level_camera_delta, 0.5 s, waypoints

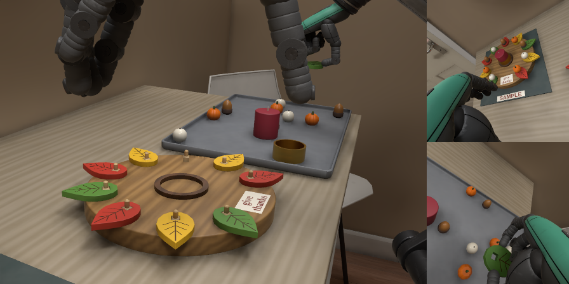R 220 155 976, 6 100 -4, -90 8 44, 23, tips 17 21 107, 17 71 108, 6 45 62, -10 43 56, -22 42 51. L -6 50 261, 0 100 0, 100 0 -7, 96, tips 15 12 123, 21 -106 124, 4 -106 125, -13 -107 122, -28 -104 102. Base. Camera 282, 2 32 95, 100 -6 0

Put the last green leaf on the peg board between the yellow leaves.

R356502359500472500485t500512497i502488495m500499501r500500500l500500500 L500500500 B500500500
